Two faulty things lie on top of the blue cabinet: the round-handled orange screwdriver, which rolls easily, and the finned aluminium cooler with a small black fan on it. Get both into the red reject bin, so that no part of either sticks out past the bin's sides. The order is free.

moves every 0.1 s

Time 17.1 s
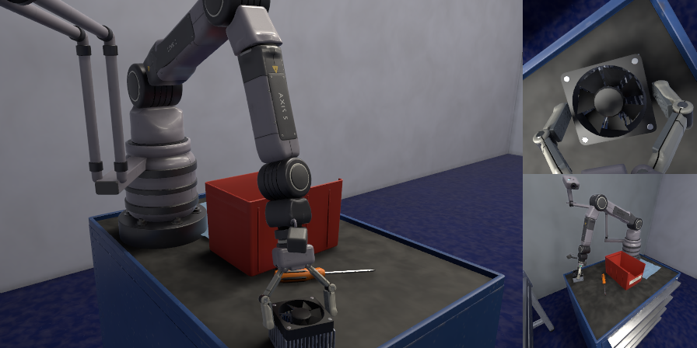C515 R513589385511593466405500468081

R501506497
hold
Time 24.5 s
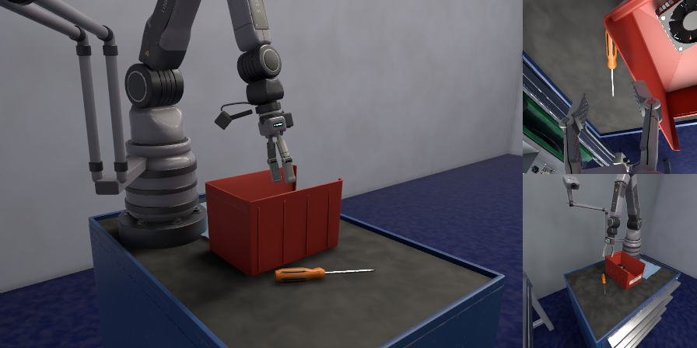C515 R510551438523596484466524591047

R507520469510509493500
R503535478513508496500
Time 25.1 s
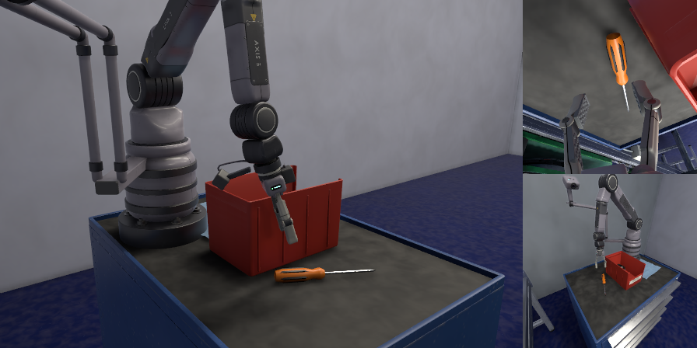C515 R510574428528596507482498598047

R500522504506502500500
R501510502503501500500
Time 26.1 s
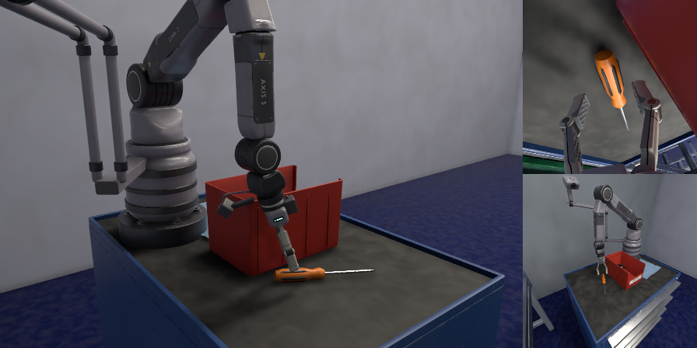C515 R512587431528595511484493599047

R505518503500501500486
R504514502
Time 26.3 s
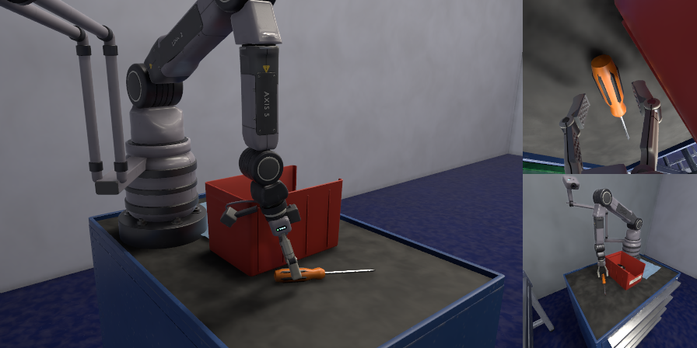C515 R513591431528595511485493599046

R503510501
R502506501
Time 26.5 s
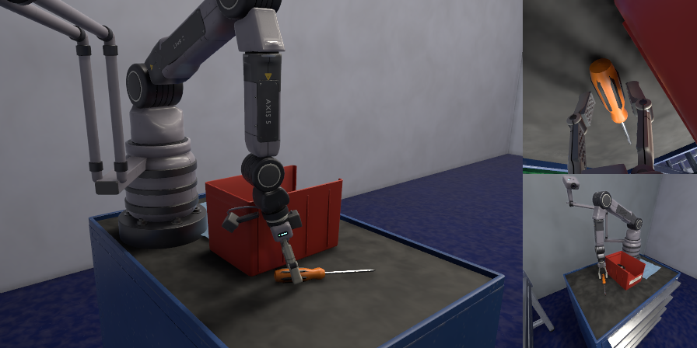C515 R514593432528595511485493599033

hold
hold
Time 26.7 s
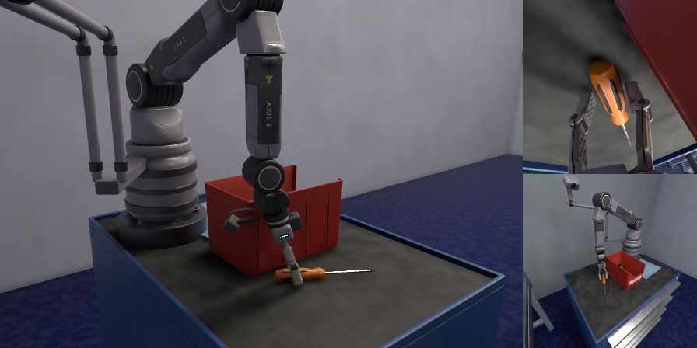C515 R514594432528595511485493599033

R500500500500500500466
hold
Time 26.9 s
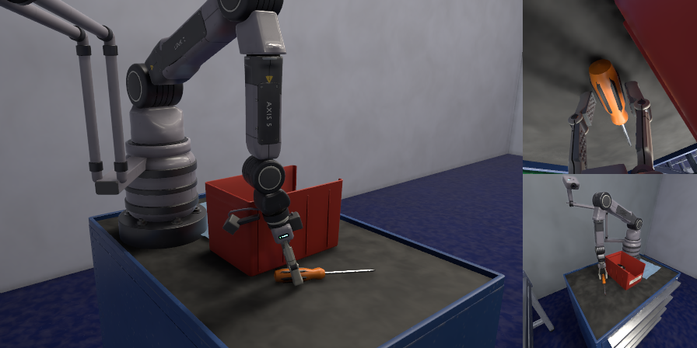C515 R514594432528595511485493599032

hold
hold
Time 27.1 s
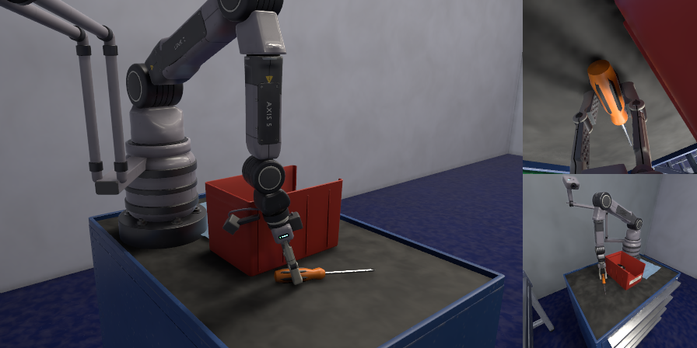C515 R514594432528595511485493599025

hold
hold
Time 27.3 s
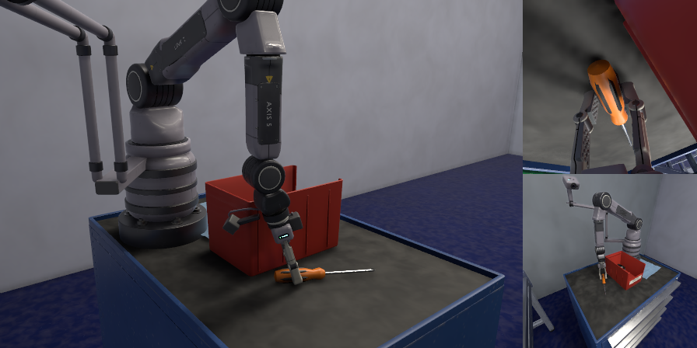C515 R514594432528595511485493599025

hold
hold
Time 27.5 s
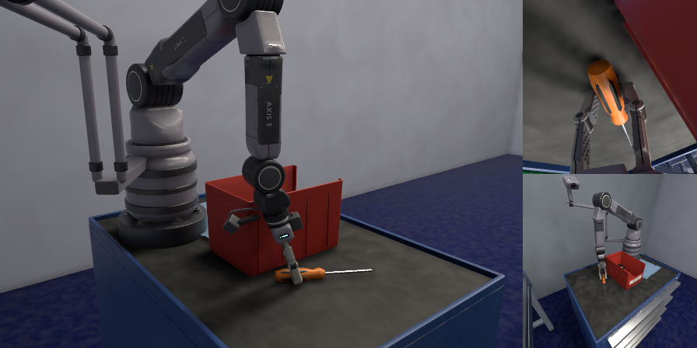C515 R514594432528595511485493599025

R500491499
R499482497500502500500
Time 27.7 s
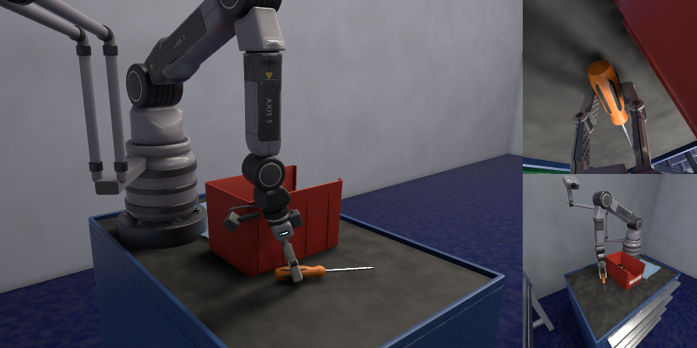C515 R514591431528595511486493599025

R498474495499508499500
R498470494498514498500
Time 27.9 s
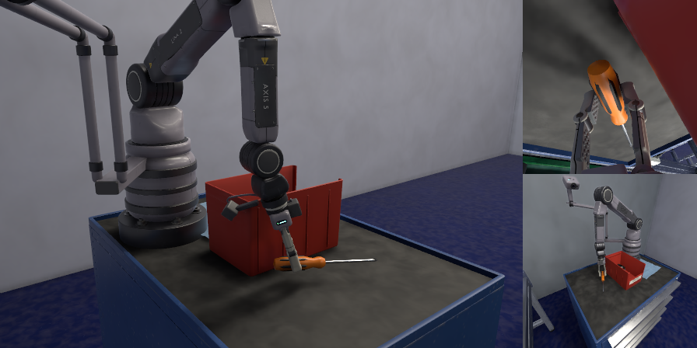C515 R514586430529595508493494600025

R499468493497517497500
R499468494497518498500
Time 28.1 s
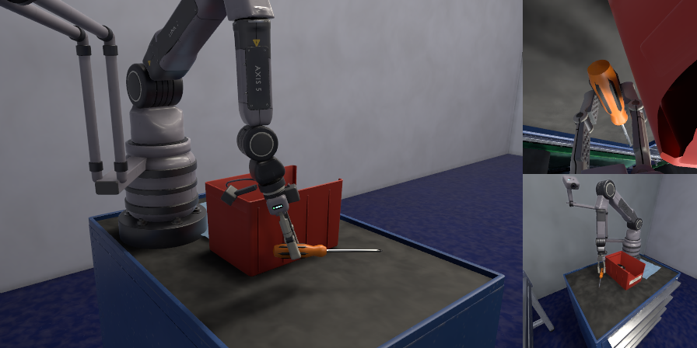C515 R513579429532595502506496600025

R500470497497519498500
R502474500498519498500
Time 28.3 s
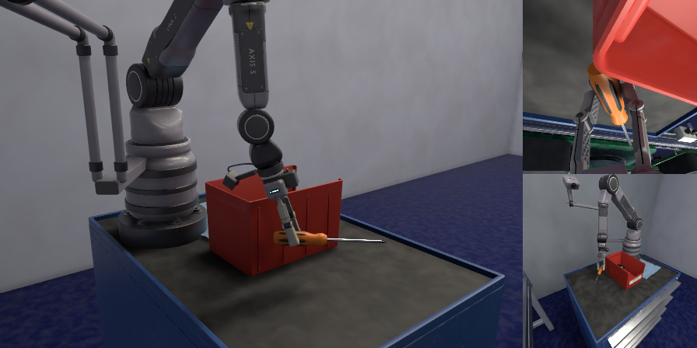C515 R513573429533594495520498598025

R503477502498519498500
R504479503498519498500
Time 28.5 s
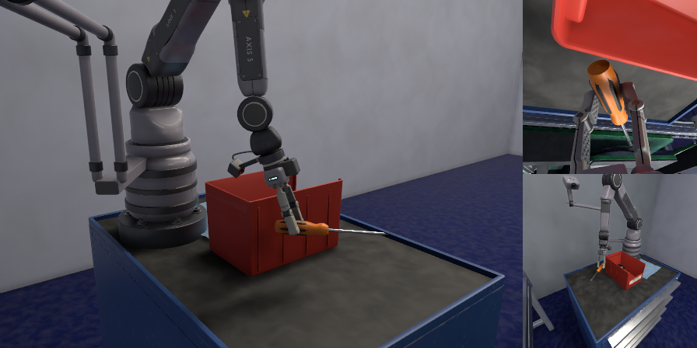C515 R514568429534594489534499594025

R505480503499519498500
R505482504499519498500
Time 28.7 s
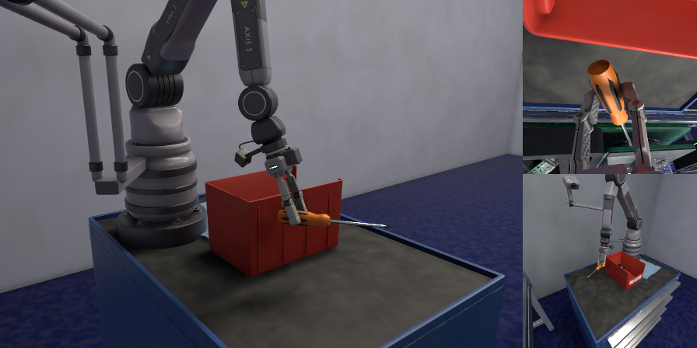C515 R515564430533593484546499589025

R505483506499520498500
R505484507500520497500
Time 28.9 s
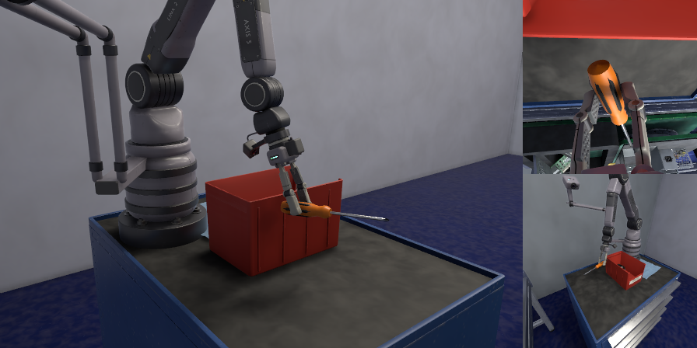C515 R516560431532592479559499581025

R505485507501519497500
R504485508501519497500
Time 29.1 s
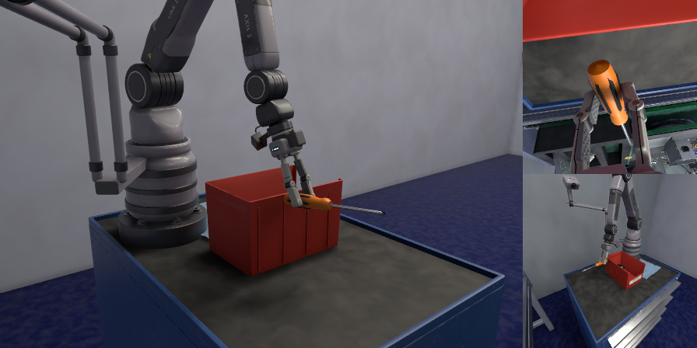C515 R517557433531592475569496572025

R504486509501519497500
R504488510502520496500
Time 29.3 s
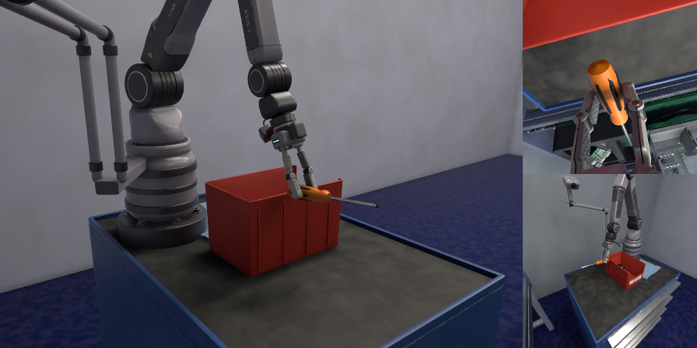C515 R518554435529591471579494561025

R503490512502520496500
R502492513502519497500
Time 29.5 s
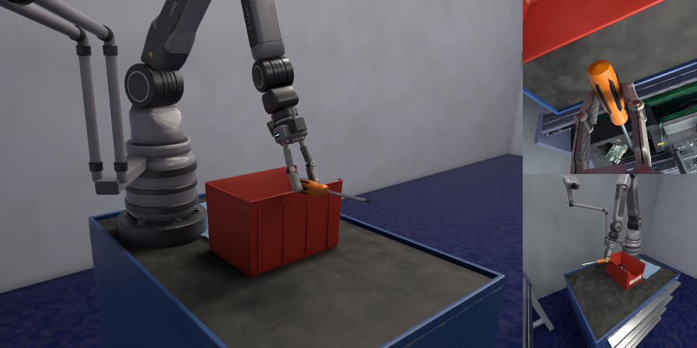C515 R519552438527591469586491549025

R501494515502519498500
R501495516502520498500
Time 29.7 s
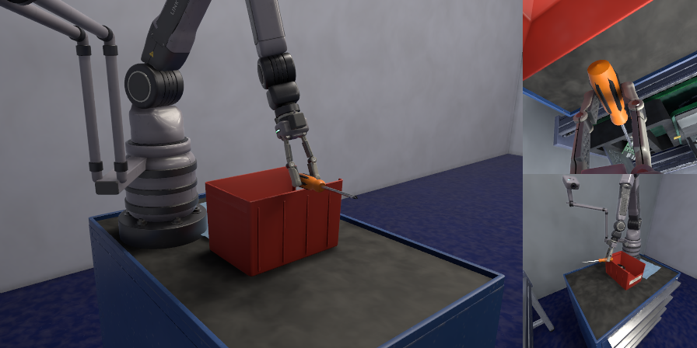C515 R519551441524591466592489537025

R501496518502520498500
R500498519502520498500
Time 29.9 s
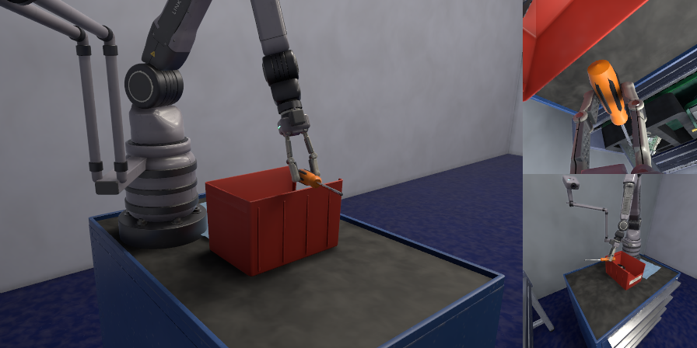C515 R520550445521591464596487523025

R500499519502520499500
R500499519502519499500
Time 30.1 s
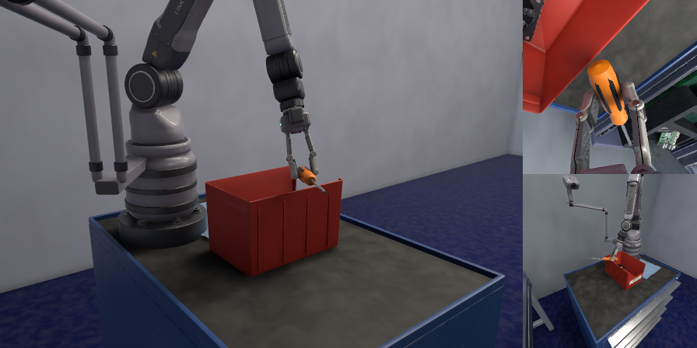C515 R520550449516591463599486509025

R501500520502519499500
R501500521502520500500
